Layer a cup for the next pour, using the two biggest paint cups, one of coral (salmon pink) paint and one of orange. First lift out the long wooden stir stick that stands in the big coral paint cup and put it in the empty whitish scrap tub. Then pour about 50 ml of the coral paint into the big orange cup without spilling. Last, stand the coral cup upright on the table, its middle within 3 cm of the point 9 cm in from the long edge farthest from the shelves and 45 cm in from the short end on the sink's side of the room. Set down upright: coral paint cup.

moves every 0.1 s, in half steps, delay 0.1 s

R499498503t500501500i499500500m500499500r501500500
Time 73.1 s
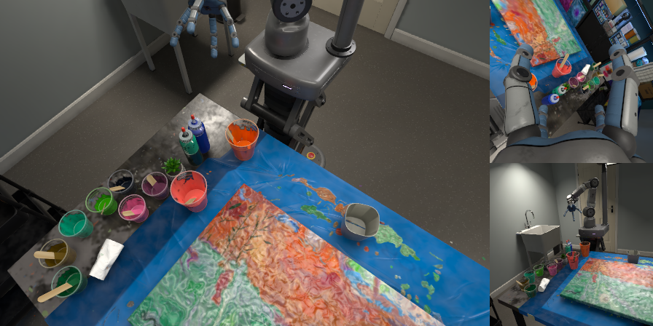C562 R473617384489550414402509518126t500427623i572500623m500572623r428500623e539557440

R500502500503500496500t500512500i488500500m500488500r512500500
R501506497505498493500
R504512496512496487500t500511499i489500499m500489499r511500499
R507520492520494481500t500507499i490500499m500490499r510500499
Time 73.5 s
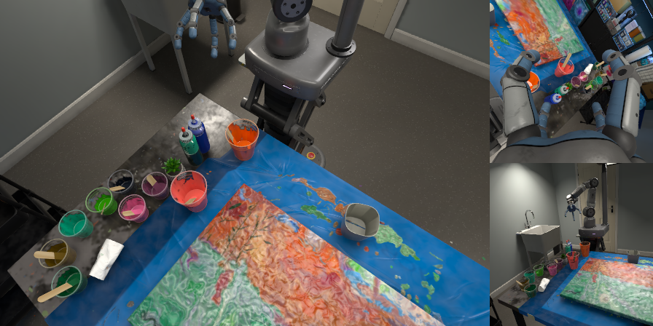C562 R473618383492553416402512517110t500438624i562500624m500562624r438500624e538557440

R510530488528494475500t500506500i489500500m500489500r511500500
R511538486536494469500t500505500i488500500m500488500r512500500
R510546484541494466500t500505500i488500500m500488500r512500500
R504550482549496469500t500507500i488500500m500488500r512500500
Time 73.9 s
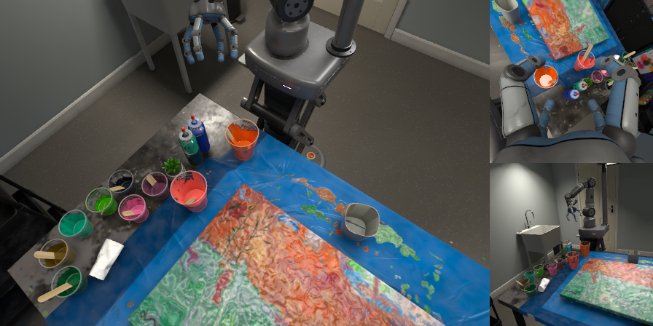C562 R476626381508572431405527517091t500445623i550500623m500550623r450500623e531556441

R498554479554500475500t500508500i488500500m500488500r512500500
R490554476559506484500t500509500i488500500m500488500r512500500
R482552469559510497500t500509500i495500500m500495500r505500500
R477552458559514511500t500509500i495500500m500495500r505500500
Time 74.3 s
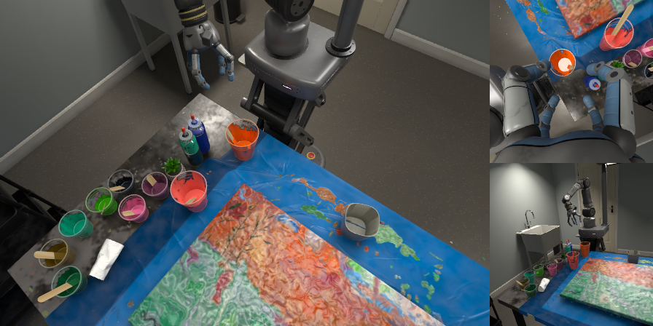C562 R475638377520592466410532531068t500455623i536500623m500536623r464500623e515556433

R472548445553518525500t500512500i496500500m500496500r504500500
R468544427544520538500t500503500i493500499m500493499r507500499
R474538408531520547500t500512497i479500493m500479493r521500493
R484532392515520553500t500504499i494500499m500494499r506500499
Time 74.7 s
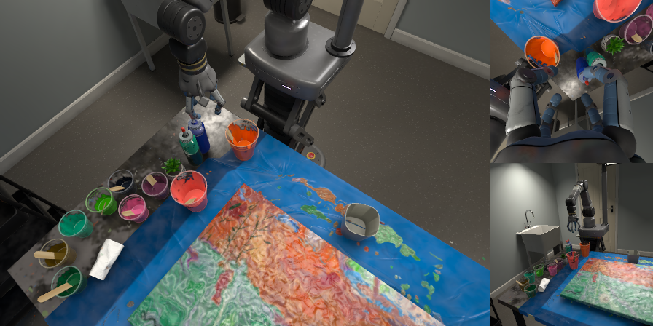C562 R468649363497600501412497548053t500464623i531500623m500531623r469500623e505561416

R496524386501518555500t500514497i485500495m500485495r515500495
R510516383490512552500t500499501i510500503m500510503r490500503
R522512384481508547500
R530512386474506542500t500494502
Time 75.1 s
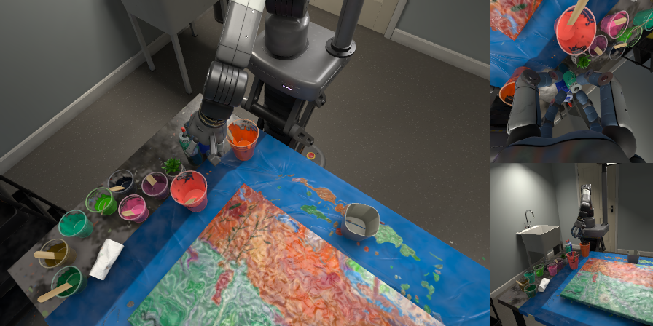C562 R468654337459591503426465557036t500473622i522500621m500522621r478500621e508571396

R520522402473504536500
R497538423478502527500
R478544453486500516500
R473536482
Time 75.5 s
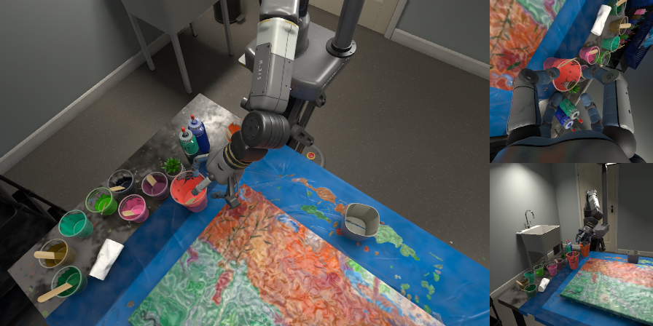C562 R470661316439579490436459565049t500468623i531500623m500531623r469500623e514583383

R478520500
R489506505
hold
hold
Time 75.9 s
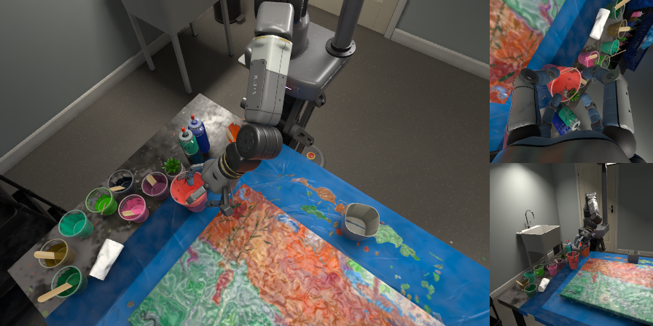C562 R467665314438578489437459566049t500468623i531500623m500531623r469500623e513588380

hold
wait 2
R498494505
hold
R498496505
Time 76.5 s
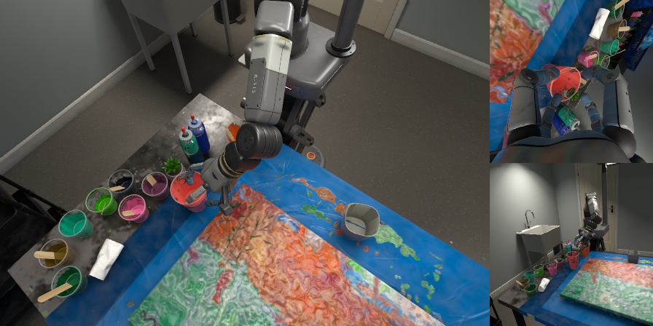C562 R467665314438578489437459566049t500468623i531500623m500531623r469500623e513588380

hold
hold
R492508502
R481520498
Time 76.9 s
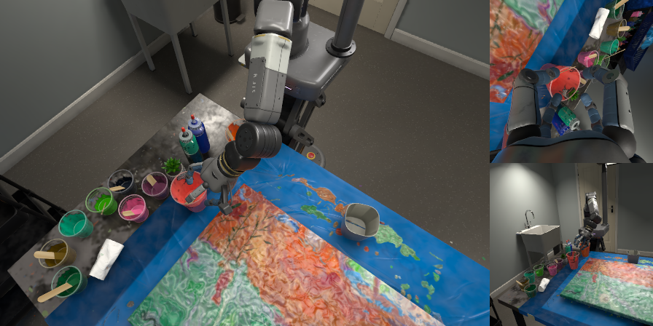C562 R467665315438578489437459566049t500468623i531500623m500531623r469500623e512588381

R471534497
R466540495
R469534496
R478524500
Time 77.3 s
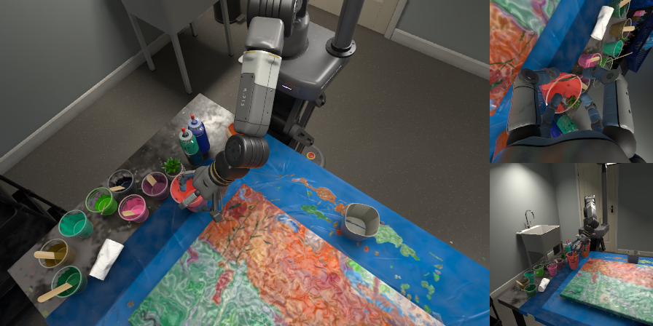C562 R460673313438578489437459566049t500468623i531500623m500531623r469500623e509594378

R490512503
hold
R499496503
hold
R499496503500502500500t500509500m500492500
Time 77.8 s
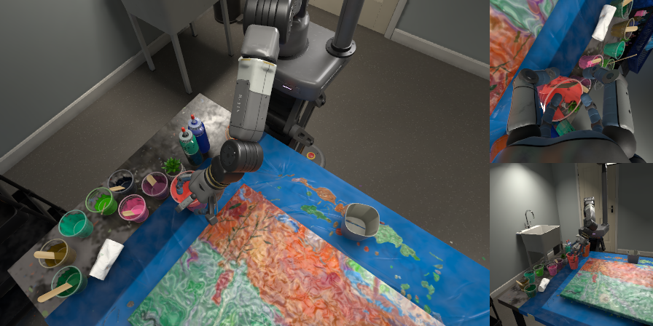C562 R458676313438578489437459566049t500468623i531500623m500531623r469500623e508597377

Rt500509503m500494502
Rt500509502m500494501
Rt500511501m500493501
Rt500514498m500493501
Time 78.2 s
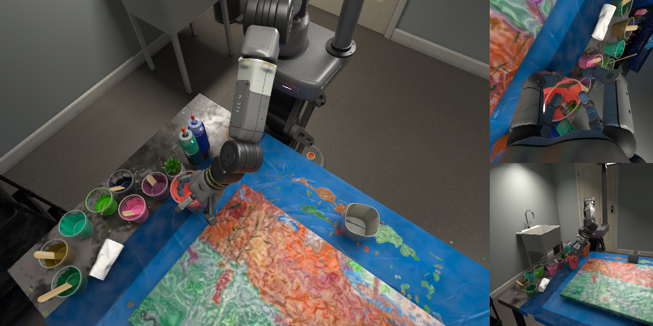C562 R458675313438578489437459566035t500477625i531500623m500525624r469500623e508597377

Rt500515497m500493501
Rt500513496m500493500
Rm500491498
Rt500504499m500490498
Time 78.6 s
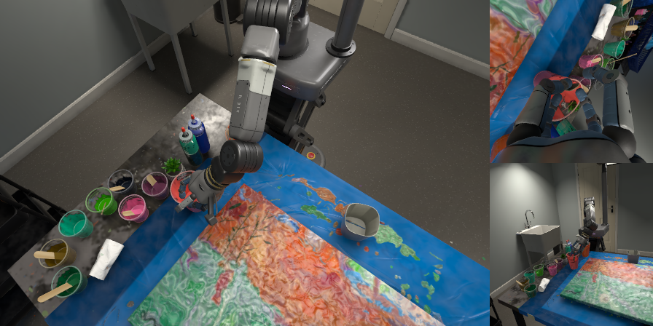C562 R458675313438578489437459566010t500494622i531500623m500518625r469500623e508597377

Rm500490497
Rm500490497
hold
Rm500491496
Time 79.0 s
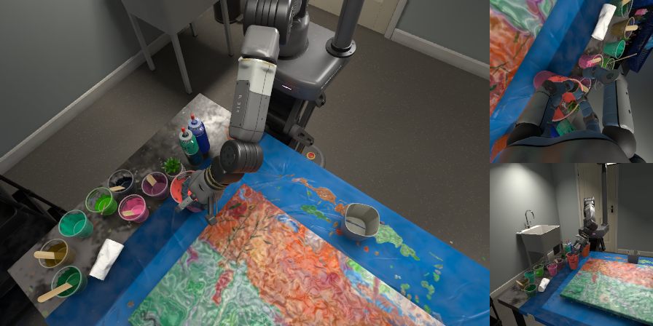C562 R458675313438578489437459566000t500496622i531500623m500508623r469500623e508597377

Rt500502499m500489495
R499494503t500502498m500488494
R499486503m500488493
R500468504t500504497m500487491
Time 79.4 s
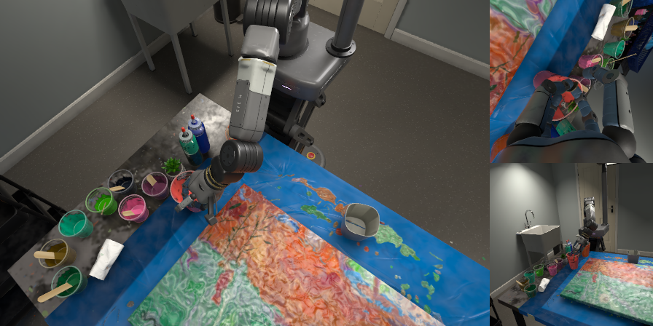C562 R458675313438578489437459566000t500494622i531500623m500505622r469500623e508597377

R502448508t500506497m500488492
R503424510
R505404509
R505396511
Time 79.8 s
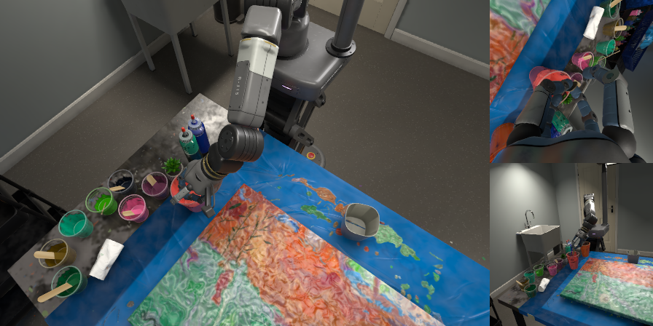C562 R459662314438578489437459566000t500494622i531500623m500504621r469500623e508590380

R511396512499498498500
R535408512497494495500
R565426510497490490500
R596456508497484486500
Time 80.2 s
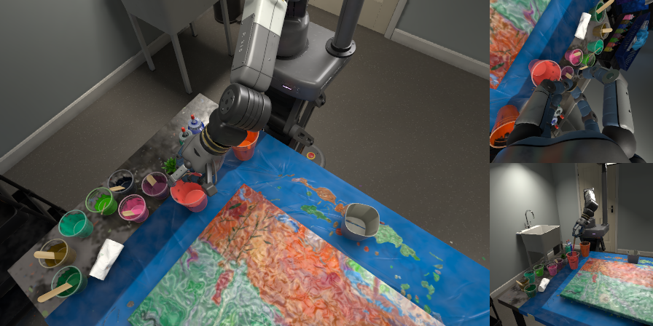C562 R464642315441579486434462565000t500494622i531500623m500504621r469500623e511580387

R615486507495480482500
R623500503495478480500
R621502500494478479500
R620504493494478479500
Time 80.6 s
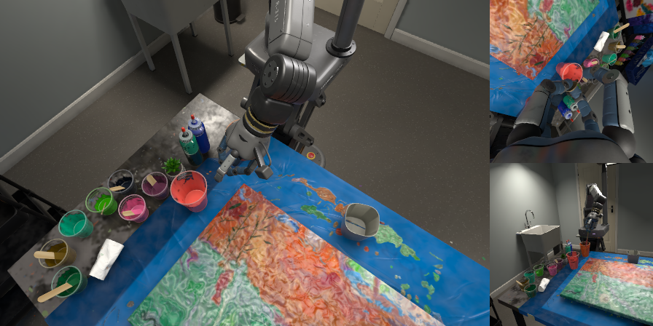C562 R490639316454585475421473555000t500494622i531500623m500504621r469500623e519571395

R618506485494480479500
R619510478495478480500
R616512473495478480500
R615512466494478479500
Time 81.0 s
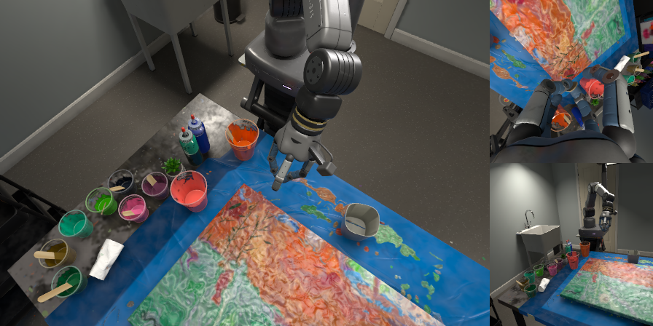C562 R517641312472590466410488541000t500494622i531500623m500504621r469500623e526569397

R614512465494478479500
R613514461495478480500
R607514459495480480500
R599514461495482482500
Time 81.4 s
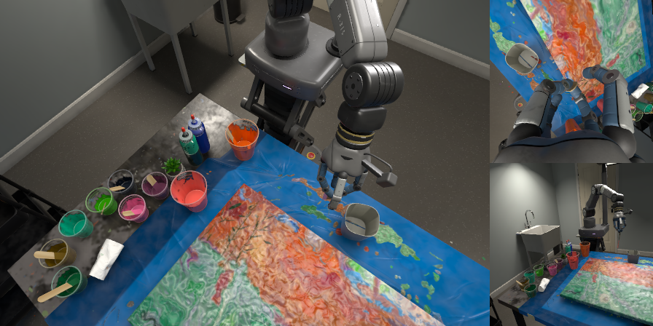C562 R542644303492591460404503527000t500494622i531500623m500504621r469500623e532574392

R588512465495484485500
R563508475495488489500
R539504485495492491500
R517500494
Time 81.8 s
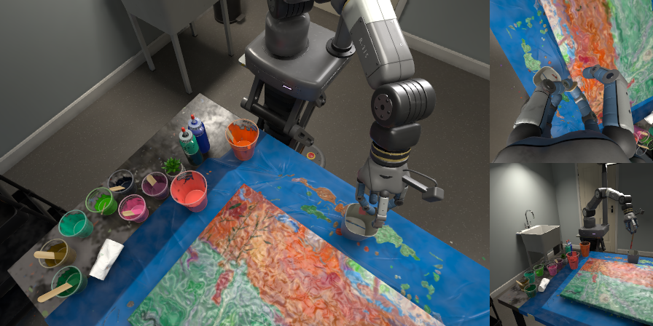C562 R560647296505590457402513516000t500494622i531500623m500504621r469500623e538582386

R504498500499498498500
hold
hold
R498510505
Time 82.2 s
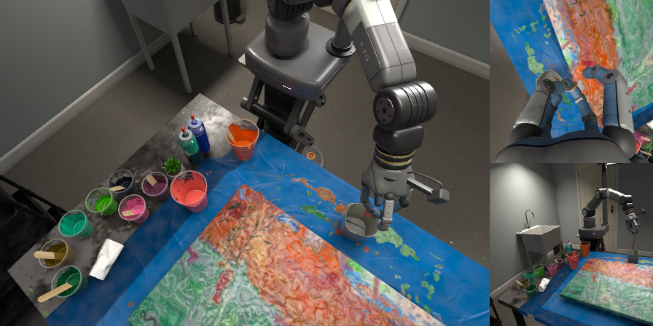C562 R561647295507590456402515515000t500494622i531500623m500504621r469500623e538583385

R501524506
R501544506
R503560505
R504572507
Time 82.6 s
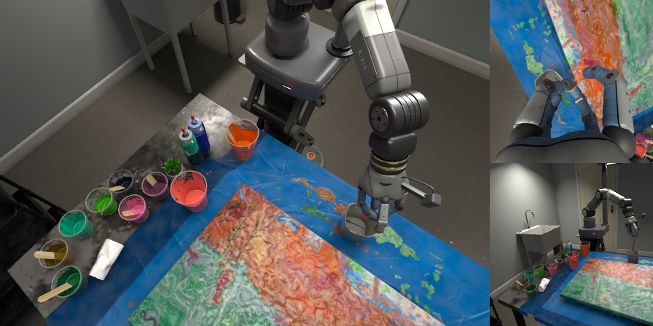C562 R561655296507590456402515515000t500494622i531500623m500504621r469500623e539584384

R502572508502500499500
R502560508
R501542506
R500528504
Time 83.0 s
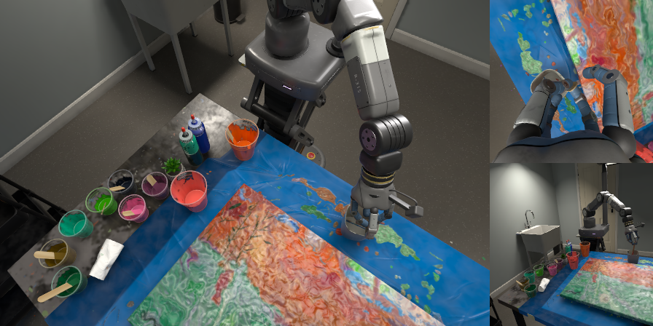C562 R562670297507590457402515515000t500494622i531500623m500504621r469500623e540589381

R499520503
R499508503
R499500503
hold
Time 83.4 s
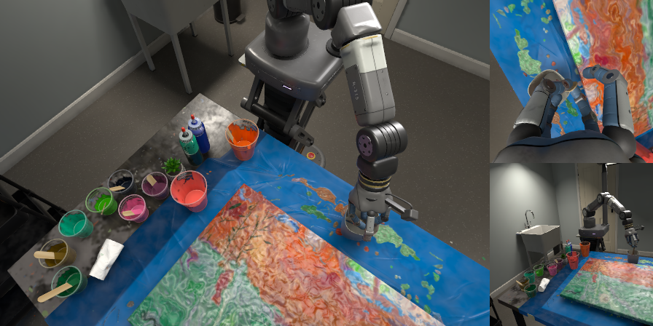C562 R562674297507590457402515515000t500494622i531500623m500504621r469500623e540591380

hold
hold
R500492504t500501500m500500499
R498486505t500499500m500499500
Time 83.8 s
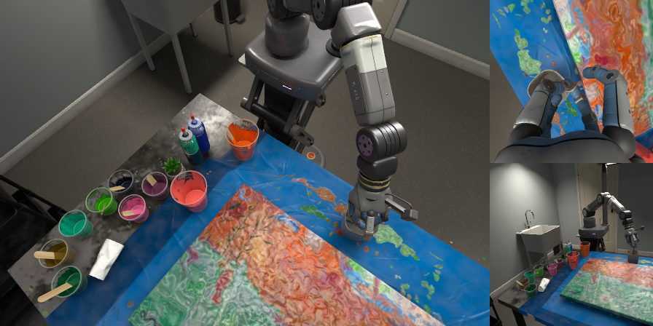C562 R562674297507590457402515515000t500494622i531500623m500504621r469500623e540591380

R498482505t500498500i502500500m500502500r498500500
R498474505t500496500i505500500m500503500r495500500
R499454507t500485500i511500500m500517500r489500500
R498432510t500471500i522500500m500532500r478500500
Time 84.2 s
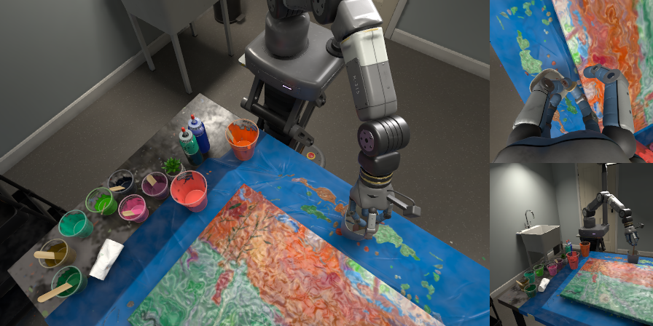C562 R562669297507590457402515515003t500490623i534500623m500507622r466500623e540589381

R496410513500502500500t500467501i531500500m500538502r469500500
R487400518500504500500t500462501i528500501m500545501r471500501
R454418528499512498500t500460500i522500499m500540501r478500499
R419450539500520496500t500470499i512500499m500529499
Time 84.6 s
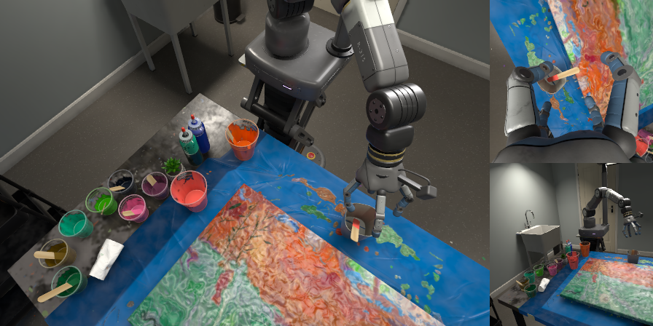C562 R559651300506590457403515517085t500451625i565500624m500549625r435500624e538581387

R395478544499526494500m500517498
R385500547499530494500
R382508546502530495500r499500500
R382508546502530495500
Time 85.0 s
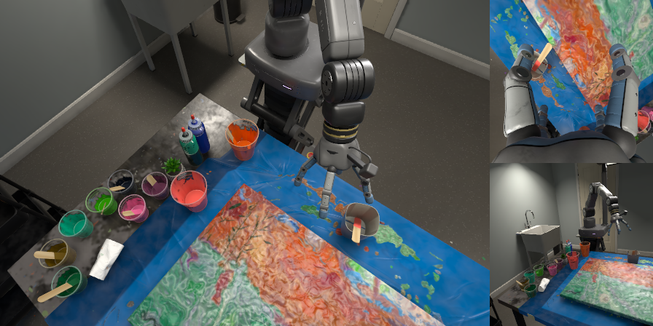C562 R536648309502590455409520537126t500427623i573500623m500572623r428500623e529570396

R385508547499530494500
R383510548499530494500
R383510548500530496500
R383508548500530496500
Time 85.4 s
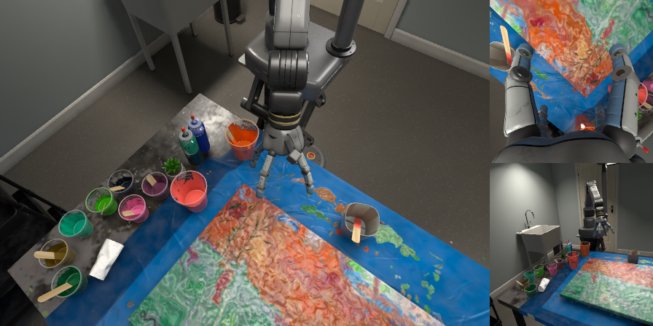C562 R510650319496590456421524556126t500427623i573500623m500572623r427500623e520565402

R385508547500528496500
R381508549500530496500
R383510548499530494500
R386514544501528493500
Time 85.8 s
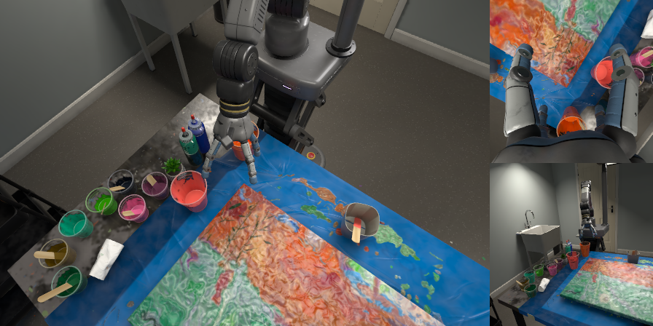C562 R484652328490590457437528572126t500427623i573500623m500572623r427500623e511564406

R389528538502526495500
R402546527501524497500
R430566508499518498500
R459576494500510500500
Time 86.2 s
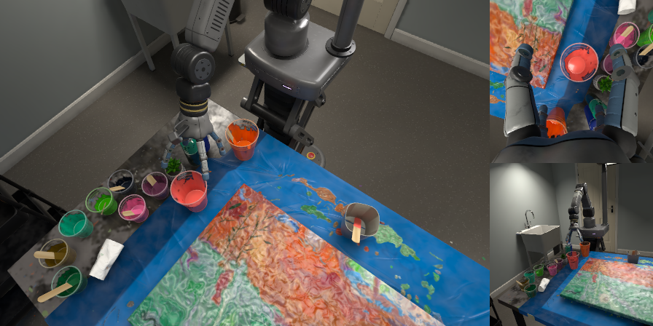C562 R461661335487590460453530583126t500427623i573500623m500572623r427500623e501568405

R479564490
R491544491
R498520496498500501500
hold
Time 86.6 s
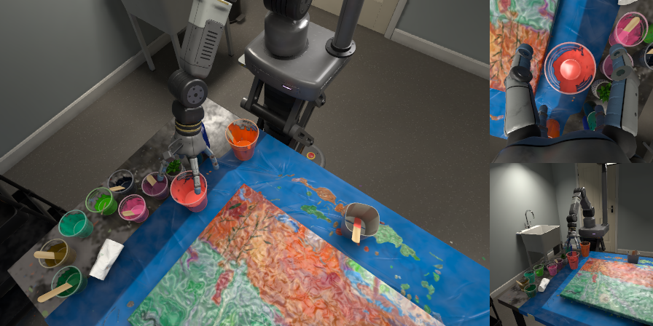C562 R457674332485591460455530584126t500427623i573500623m500572623r427500623e495576398

hold
hold
hold
hold
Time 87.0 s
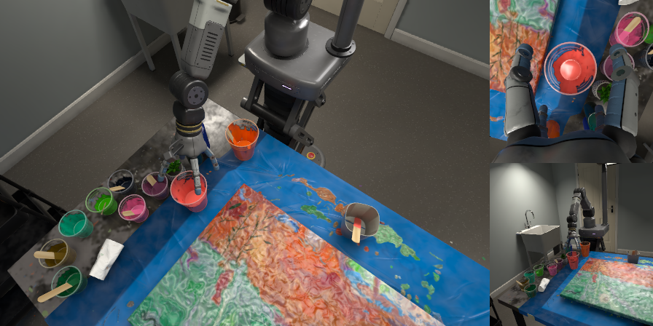C562 R457674332485590460455530584126t500427623i573500623m500572623r427500623e494577397

R501496502
R503496501
hold
hold
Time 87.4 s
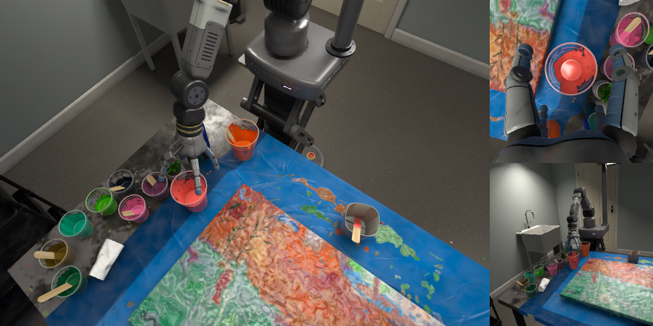C562 R457673332485590460455530584126t500427623i573500623m500572623r427500623e495576397

hold
R498508496
R495520489
R493534481
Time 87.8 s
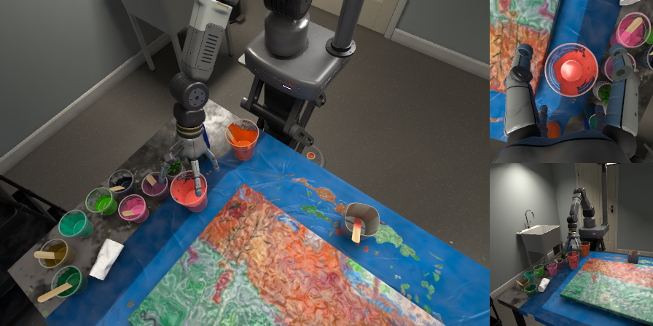C562 R457675331485590460455530584126t500427623i573500623m500572623r427500623e494577397

R491544478499500498500
R493546481
R495544487
R495536491
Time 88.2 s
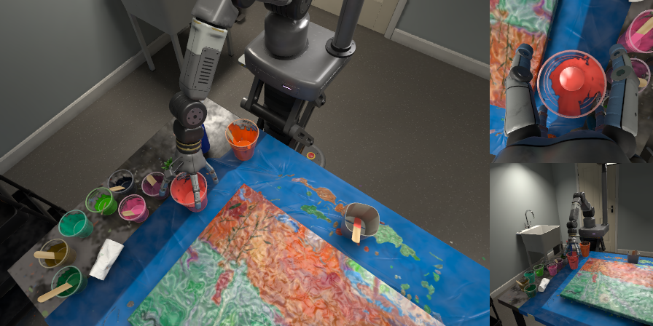C562 R456685326486591460455530584126t500427623i573500623m500572623r427500623e491585391

R497526495
R499512498
hold
R500498504
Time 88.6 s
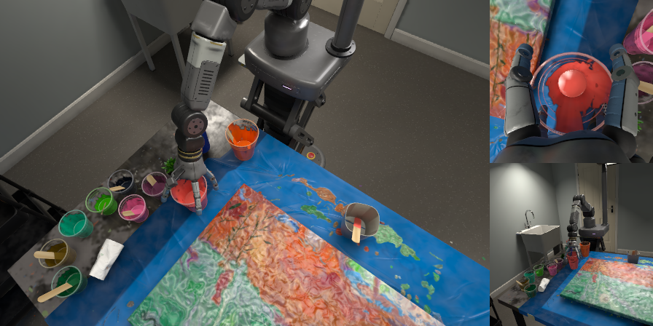C562 R455690325486590460455530584126t500427623i573500623m500572623r427500623e490590388

hold
hold
Rt500505500i495500500m500495500r505500500
hold
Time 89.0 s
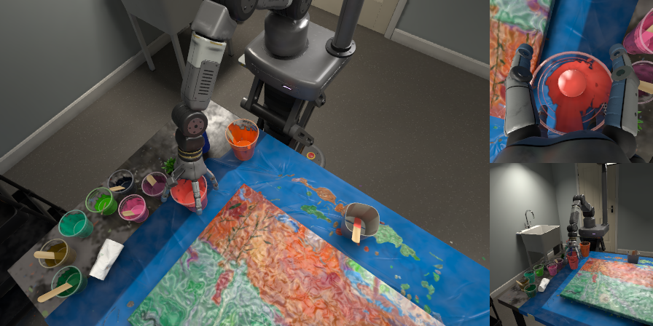C562 R455690325486590460455531584126t500427623i573500623m500572623r427500623e490590388

Ri495500500m500495500r505500500
Rt500504500i496500500m500496500r504500500
Ri496500500m500496500r504500500
Rt500503500i496500500m500496500r504500500
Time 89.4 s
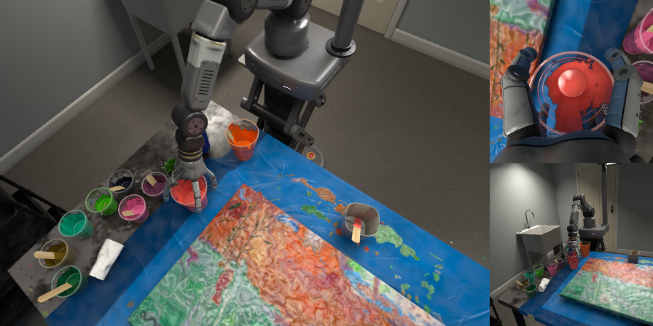C562 R455690325486590460455531584119t500433623i566500624m500566623r434500623e490590388

Rt500503500i496500500m500496500r504500500
Rt500503500i496500500m500496500r504500500
Rt500503500i496500500m500496500r504500500
Rt500503500i496500500m500496500r504500500
